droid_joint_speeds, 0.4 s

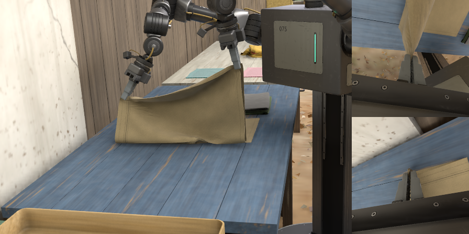R joints 119 50 -122 113 -70 -21 26, 587 -411 159, 52 -21 -82, -75 -58 -33, 4. L joints 130 -5 -99 97 -68 52 -36, 367 -42 279, -24 3 -97, -78 -60 17, 3. Torso joints 640. Base. Camera 1439 1185 580, -53 -80 -27, -82 57 -7

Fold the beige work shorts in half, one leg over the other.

[-0.08, -0.19, 0.07, -0.14, 0.05, 0.05, -0.06, 1.00, -0.03, 0.14, 0.03, 0.14, -0.02, -0.05, 0.12, 0.95, 0.000, 0.000, 0.000, -0.134]
